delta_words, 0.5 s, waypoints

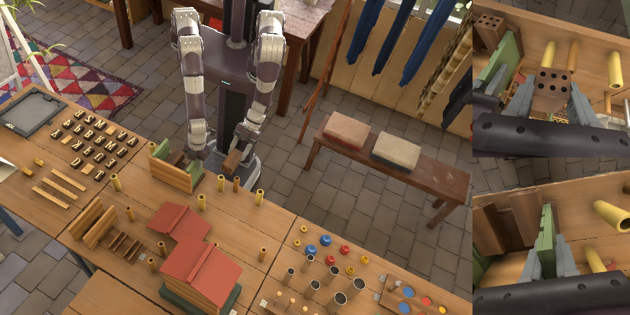R -87 1236 890, -3 100 -7, 89 0 -46, 18. L 77 1178 910, -37 80 -48, 86 11 -49, 48. Base. Camera 1352, 5 80 60, 100 -6 0

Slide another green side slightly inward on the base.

R up 4 near 2 tipnear 3 tipleft 1 close 9 L right 0 tipaway 0 close 9 B500500500
